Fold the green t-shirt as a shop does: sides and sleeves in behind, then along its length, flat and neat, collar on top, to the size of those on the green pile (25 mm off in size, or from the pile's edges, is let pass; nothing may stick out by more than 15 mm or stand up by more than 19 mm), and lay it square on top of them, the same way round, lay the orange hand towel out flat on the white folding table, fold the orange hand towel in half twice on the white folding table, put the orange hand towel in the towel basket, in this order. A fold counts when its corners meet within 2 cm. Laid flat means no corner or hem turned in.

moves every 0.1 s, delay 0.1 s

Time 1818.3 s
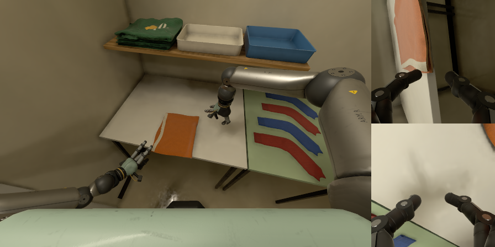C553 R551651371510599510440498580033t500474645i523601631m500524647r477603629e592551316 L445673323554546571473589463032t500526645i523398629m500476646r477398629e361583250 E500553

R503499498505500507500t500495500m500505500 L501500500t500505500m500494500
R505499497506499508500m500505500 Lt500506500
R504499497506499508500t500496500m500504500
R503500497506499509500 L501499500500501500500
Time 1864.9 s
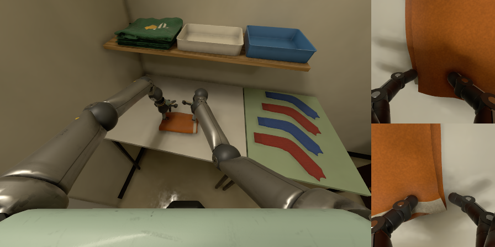C553 R515670398492596527521475595043t500469645i523600632m500530647r477602629e536610294 L470669400519595524479527406042t500530644i523398629m500470647r477398629e431580316 E500553

R499502489 L498501490t500504501
R499502488t500497501 L498501490
R498502487 L498502490t500505501
R498502487t500496501 L498502489t500505501
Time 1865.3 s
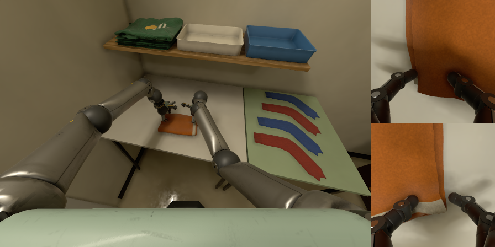C553 R514670393492596527522475595042t500470645i523600632m500530647r477602629e536615289 L470669396519595523479527406042t500530644i523398629m500470647r477398629e424582314 E500553

R499502487 L498502489t500506501
R499503486t500495501 L498503489
R499504486 L498503489
R498503487t500494501 L498503489t500507501
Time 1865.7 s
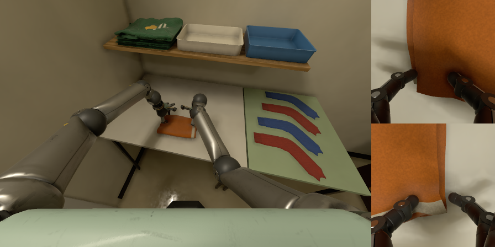C553 R513670388492596527521475595041t500470645i523600632m500530647r477602629e537618286 L469670393520595524479528406042t500530644i523398629m500470647r477398629e420584313 E500553

R498503487 L498503489
R498504487t500493501 L498503489
R499504487 L498503490t500508502
R499504487 L497504490
